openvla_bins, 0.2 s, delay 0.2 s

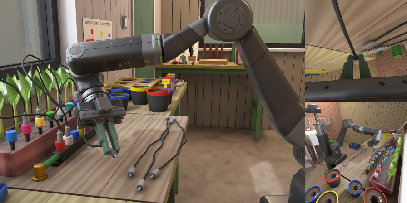R -94 106 685, 35 80 -48, 87 -8 49, 12. Base. Camera 314, 0 -98 -22

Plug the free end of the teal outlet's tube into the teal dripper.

123 106 153 151 105 154 1 128 128 128
